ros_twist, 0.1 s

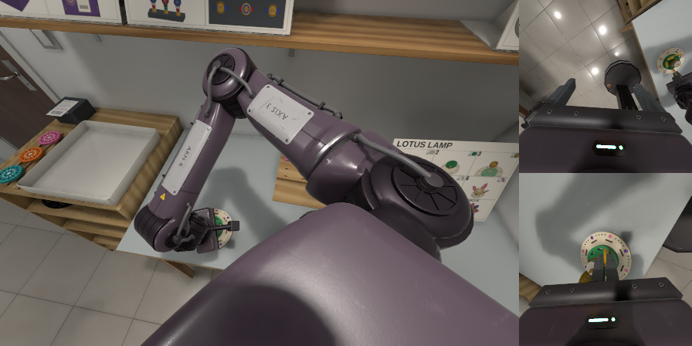R 368 -120 100, 20 -32 -93, -79 50 -35, 3. L 428 281 421, 0 0 -100, 0 -100 0, 110. Base. Head -45 54. Camera 108 -49 716, 42 -42 -80, -71 -71 0

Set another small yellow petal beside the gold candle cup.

right_twist: {linear: {x: 0.031, y: 0.076, z: -0.011}, angular: {x: 0.00, y: 0.00, z: 0.00}}
right_gripper: {position: 0.000}
left_twist: {linear: {x: 0.000, y: 0.000, z: 0.000}, angular: {x: 0.00, y: 0.00, z: 0.00}}
left_gripper: {position: 0.110}
cmd_vel: {linear: {x: 0.000, y: 0.000}, angular: {z: 0.00}}
head: {pan: 0.00, tilt: 0.00}
